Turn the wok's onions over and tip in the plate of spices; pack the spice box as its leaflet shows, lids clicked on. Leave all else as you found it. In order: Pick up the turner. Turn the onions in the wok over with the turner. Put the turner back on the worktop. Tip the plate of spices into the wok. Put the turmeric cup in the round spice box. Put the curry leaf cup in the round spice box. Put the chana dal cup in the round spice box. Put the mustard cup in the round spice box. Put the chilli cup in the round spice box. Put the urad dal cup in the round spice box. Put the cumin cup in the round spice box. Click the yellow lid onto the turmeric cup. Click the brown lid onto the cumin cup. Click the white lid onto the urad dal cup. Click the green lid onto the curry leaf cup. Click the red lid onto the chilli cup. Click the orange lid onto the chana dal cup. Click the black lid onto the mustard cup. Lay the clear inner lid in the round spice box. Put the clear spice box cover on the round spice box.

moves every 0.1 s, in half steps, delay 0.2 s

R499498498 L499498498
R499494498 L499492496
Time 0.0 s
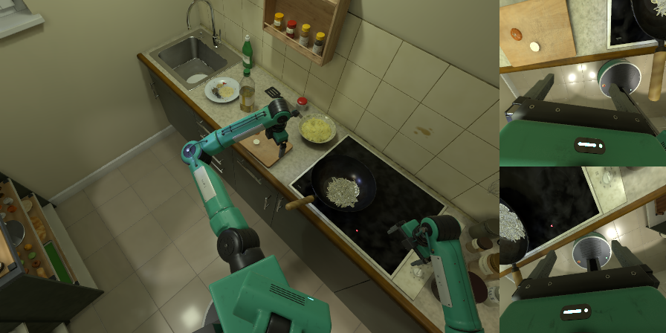C560 R639734305500600499543499410110e643708217 L531733413501600500542499409110e449718389

R499480496e499482504 L499478496e502480500
R499462496e500464502 L499462498e502460500
R499450496e499452504 L499450496e502448500
R497446495e499450506 L499444496e503448503
R499444498e499450506 L499442498e505450503
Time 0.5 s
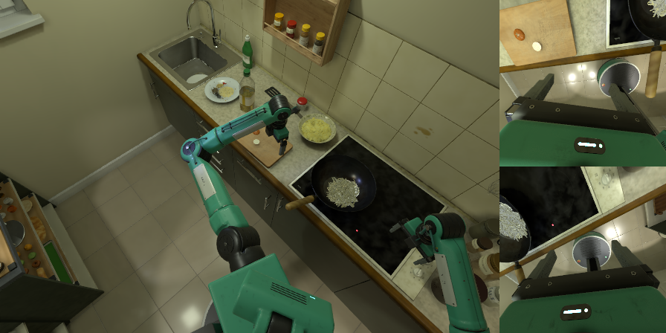C560 R639730305500600499543499410110e643703217 L531729413501600499542499409110e449714389

R499448498e499452506 L499448498e503452503
R499454498e499456504 L499456498e502454500
R499466496e500464502 L499466496e498456500
R499482496e500480502 L499480496e498470500
Le502490500
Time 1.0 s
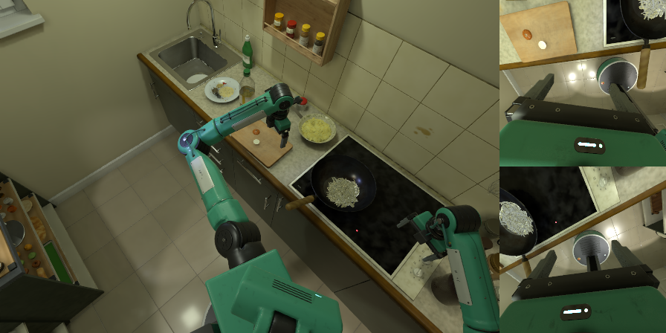C560 R639715305500600499543499410110e643690217 L531714413501600499542499409110e450701389

hold
hold
hold
hold
B501503503
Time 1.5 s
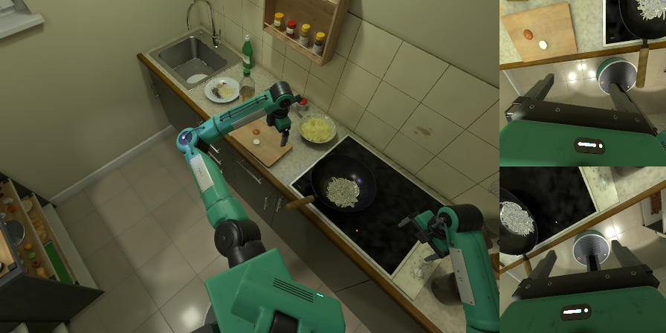C560 R639714305500600499543499410110e643688217 L531713413501600499542499409110e449698389

B504509508
B507516515
B510523521
B512531528
B514538534
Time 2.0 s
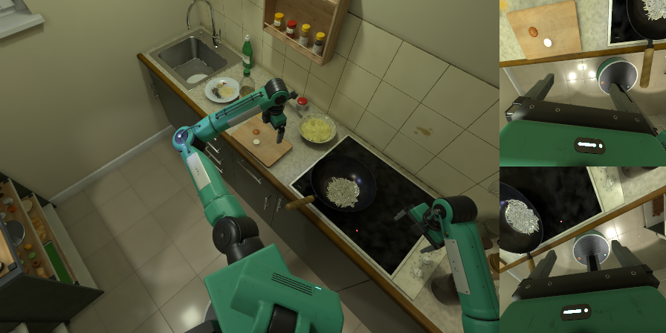C560 R638714311500600500545500411110e644688224 L527712416501600500544500410110e446698391

B517543540
B519549545
B520554550
B522558553
B523562557
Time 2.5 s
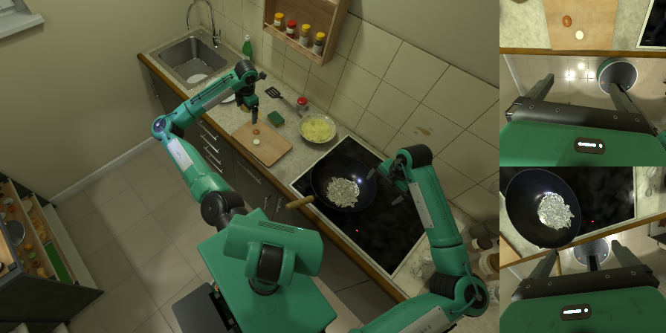C560 R621714357500600500558500419110e642688265 L496713444501600500558499418110e423698404

B524565559
B524567561
B524567561
B524567561
B525567561
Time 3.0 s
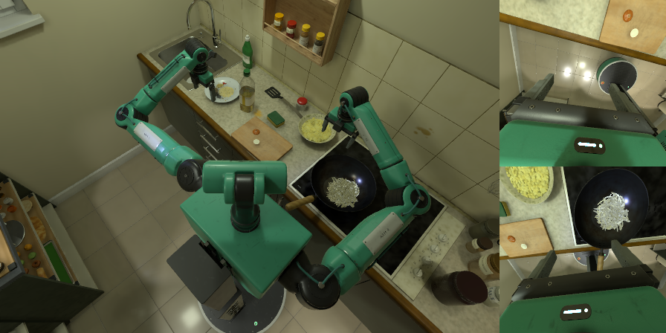C560 R587714416500600499575499433110e627688329 L446713473501600500574499433110e384698418

B524565560
B523562557
B522559554
B521555550
B519550546
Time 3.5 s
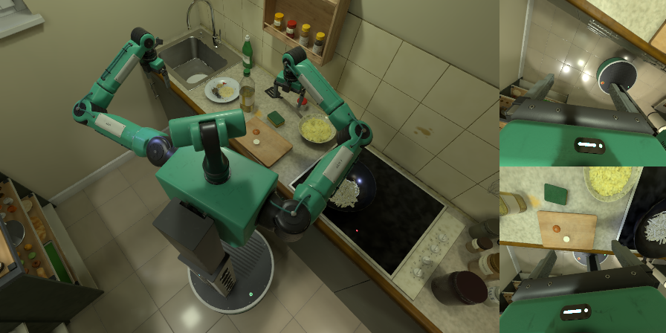C560 R540714466501600499587499451110e598688391 L389713491501600500587499451110e341698423

B517545541
B515538535
B512531529
B510525523
B507518516
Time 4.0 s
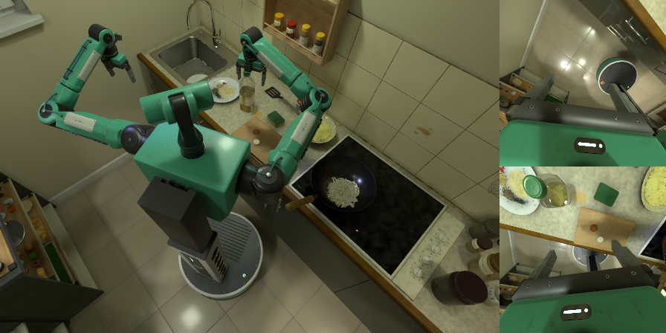C560 R500714494501600500594499465110e568688431 L348713496501600500594499465110e309698421

B504510509
hold
hold
hold
hold
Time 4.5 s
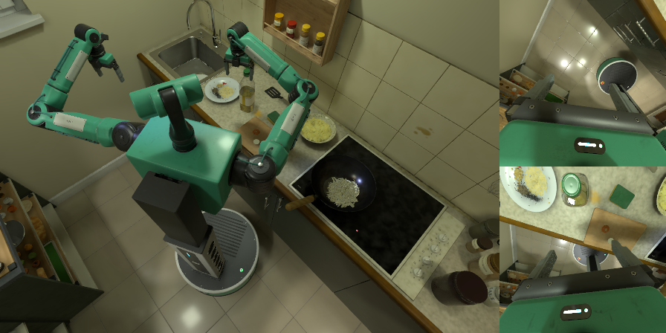C560 R489714501501600500595499469110e557688443 L337713496501600500595499469110e299698420

hold
hold
hold
hold
hold
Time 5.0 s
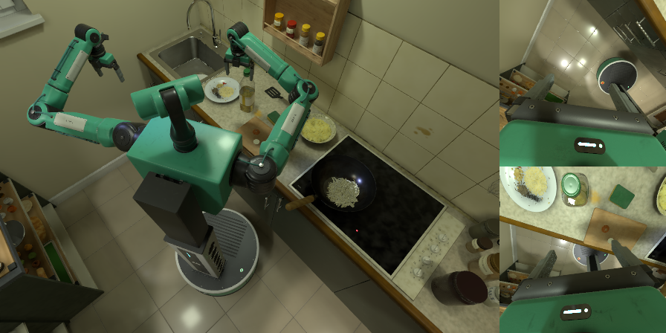C560 R489714501501600500595499469110e557688443 L337713496501600500595499469110e299698420

hold
R513506497498510501460e510492494
R528516496495524503460e521482489
R548530497491542504460e539476476
R564542499488556507460e549476469
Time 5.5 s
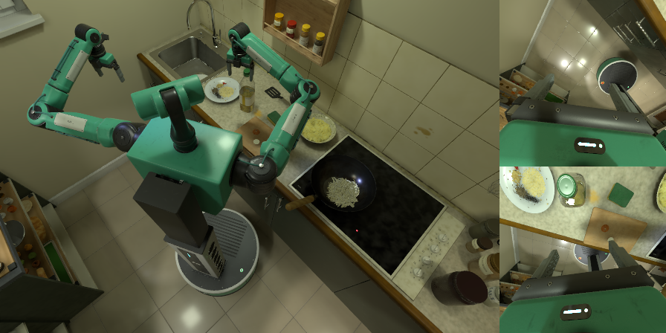C560 R491715501500600498593499464089e558687442 L337713496501600500595499469110e299698420

R572552501487564511474e551500469
R569556504489566512500
R565562512491566512500
R564564515490566514500
R565564520492566515500
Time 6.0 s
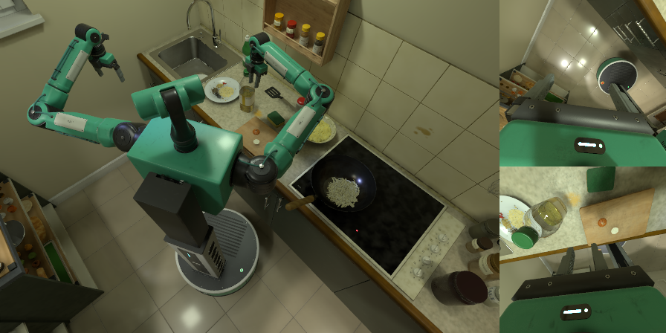C560 R508729502489599491561500421033e571686435 L337713496501600500595499469110e299698420

R564566524496566516500
R562566532498566516500e530558470
R561568537500566516500
R561568544502566517500
R562566550503566515500
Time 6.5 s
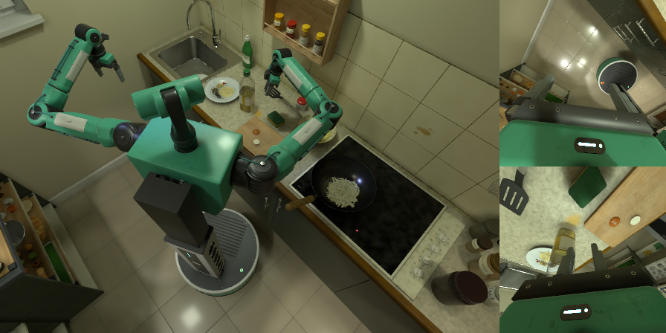C560 R523745508472596497510500400033e581699427 L337713496501600500595499469110e299698420

R562564558505566514500
R563564565509566514500
R563560571511564513500
R561552570512560511500
R545536554508546508500
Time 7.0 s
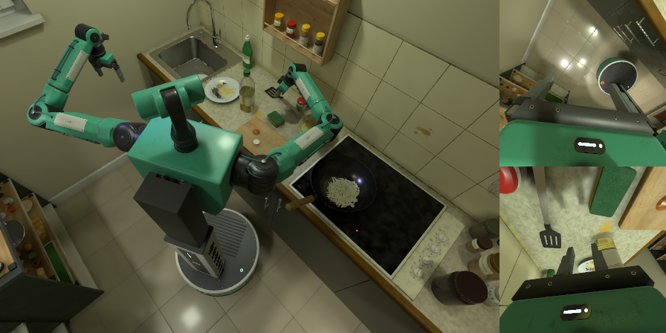C560 R541766525464590523445499417033e584711422 L337713496501600500595499469110e299698420

R528522536507528504500
R512506517506514501500
R503500503
hold
hold
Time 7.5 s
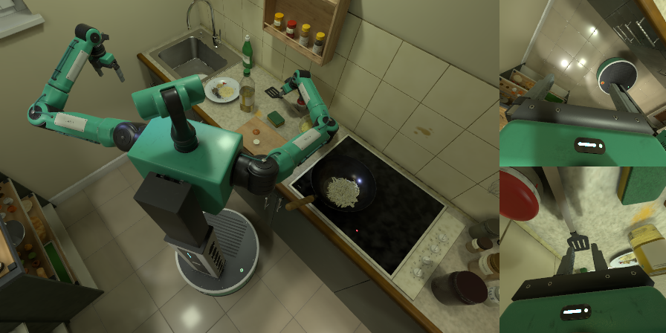C560 R550773536468587539422500437033e582717423 L337713496501600500595499469110e299698419

R500498498
hold
hold
hold
hold
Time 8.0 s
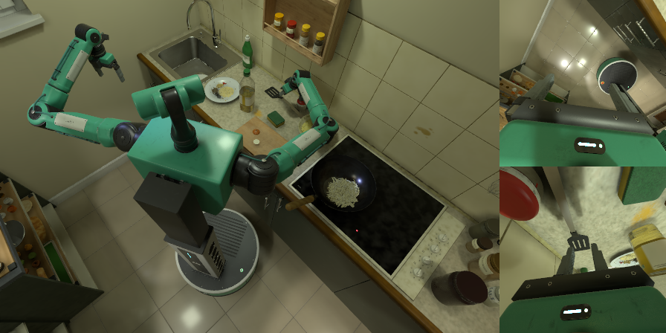C560 R550773536468587539422500437033e582717423 L337713496501600500595499469110e299698420

hold
hold
hold
R501496494
hold
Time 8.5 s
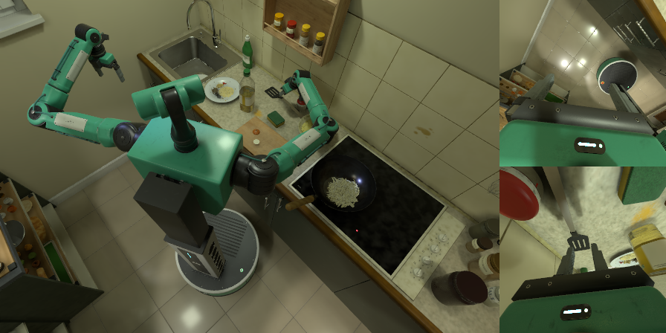C560 R550773536468587539422500437033e582717423 L337713496501600500595499469110e299698420

hold
hold
R501510504
R503526511
R505550522
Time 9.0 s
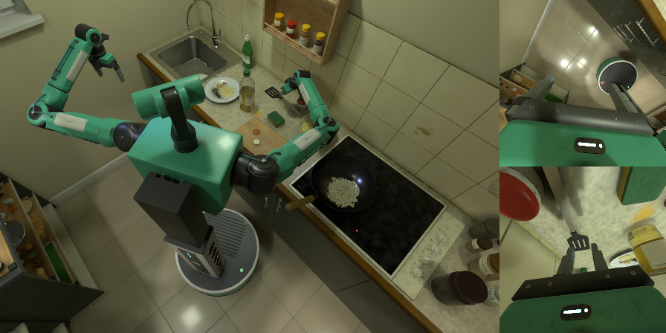C560 R550773536469587539422500437033e582717422 L337713496501600500595499469110e299698420

R508564529
R506562524
R505552514
R503540505
R502528499
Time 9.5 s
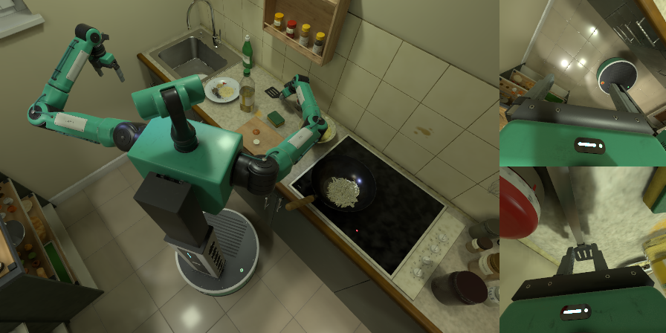C560 R551788542468587538422499437033e573722428 L337713496501600500595499469110e299698420

R501516496
hold
hold
hold
R503496497500498500466
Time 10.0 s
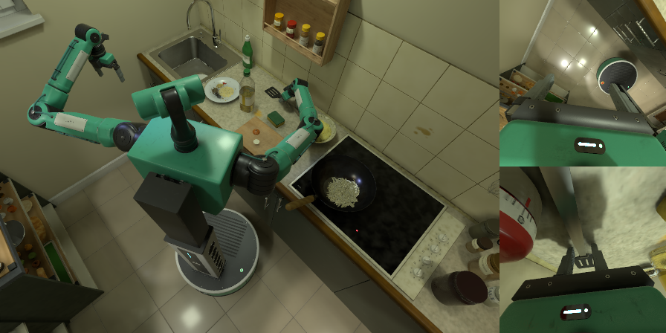C560 R551793543468587539422500437033e569726430 L337713496501600500595499469110e299698419

hold
R501498496500500500500
hold
hold
hold
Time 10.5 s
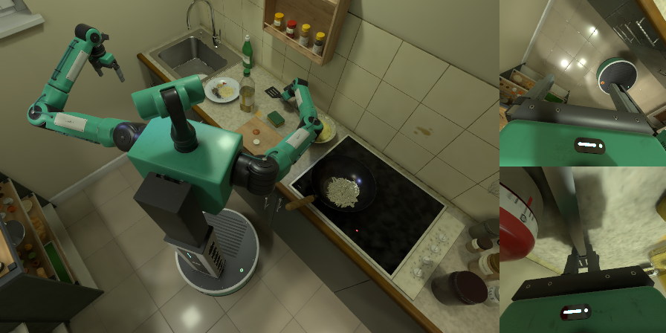C560 R551793543468587539423500437015e569726430 L337713496501600500595499469110e299698420

R494498499503500503500
R482496500512500509500
R468496503521500515500
R460496503526500521500
R458494504529500525500
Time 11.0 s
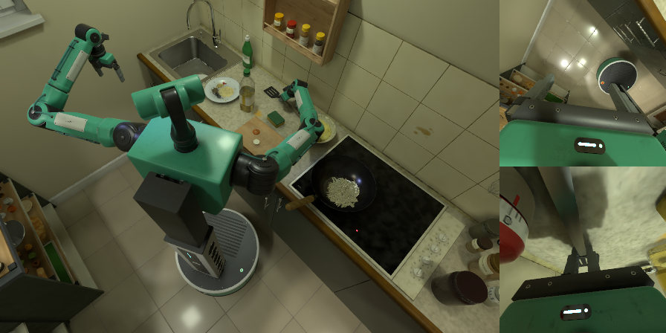C560 R549793543465583543423500437015e570727429 L337713496501600500595499469110e299698420

R460494505531500526500
R467488502527500523500
R473478502524500520500
R481458502516502512500
R492434500503502503500
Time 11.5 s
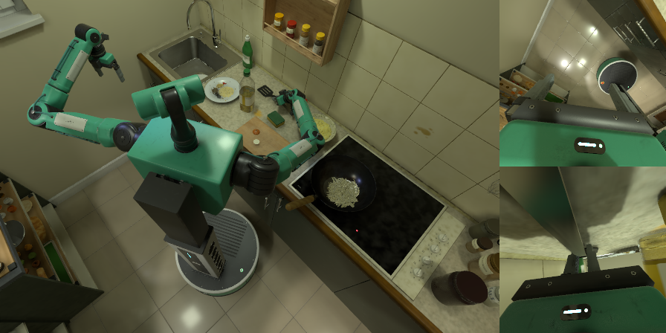C560 R538791545450561561423500436015e572738421 L337713496501600500595499469110e299698420

R497414495495500495500
R503408486491498494500
R507408473493498494500
R512406460
R513406448498500500500
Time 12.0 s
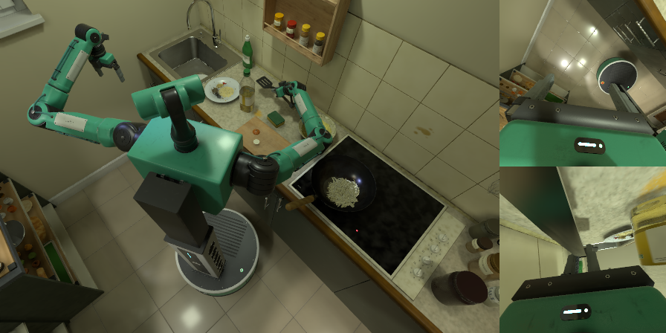C560 R536774545450560562422500437015e579732419 L337713496501600500595499469110e299698420

R514408444
R512422451
R508446465
R505470481
R502486492
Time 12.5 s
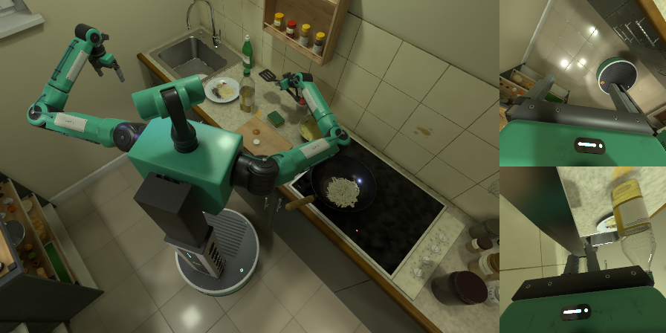C560 R540750532451562561422500437015e592720409 L337713495501600500595499469110e299698420

R503494497
R503498497
hold
hold
hold
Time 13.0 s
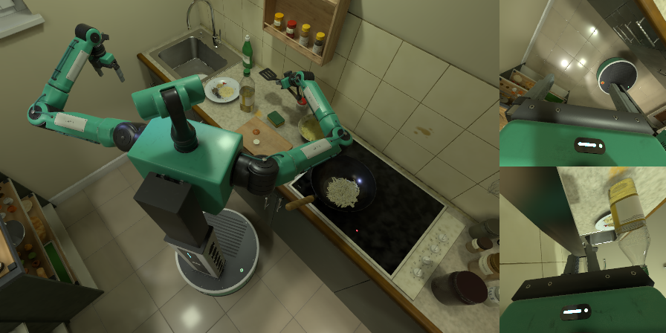C560 R540747531451562561422500437015e594718408 L337713496501600500595499469110e299698420

hold
hold
B499498499
B497493494
B494485488
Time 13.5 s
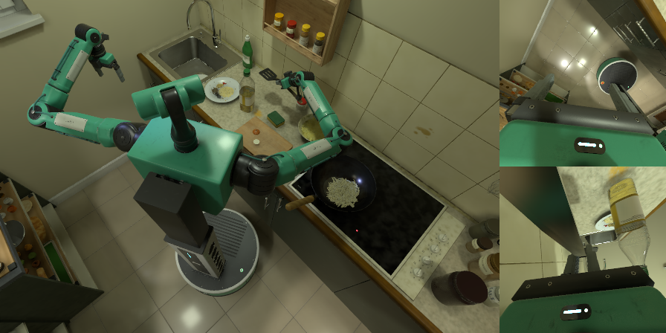C560 R540747531451562561422500437015e594718408 L337713496501600500595499469110e299698420

B491476481
B488468475
B485461468
B481455463
B479449459
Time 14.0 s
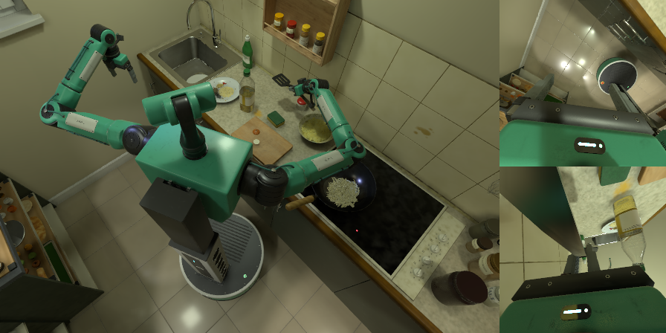C560 R561747516455562564418500442015e605718393 L357713495501600500593499462110e311698421

B477445455
B475441451
B473438449
B473435447
B472434446
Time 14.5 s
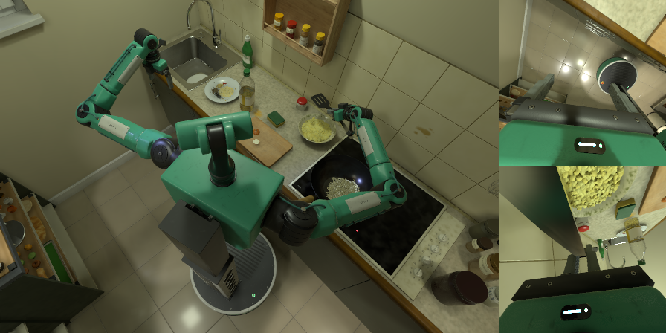C560 R604747479465562570411500455015e631718347 L398713488501600500586499449110e345698421

B472435446
B473437448
B474439450
B475442452
B477446455
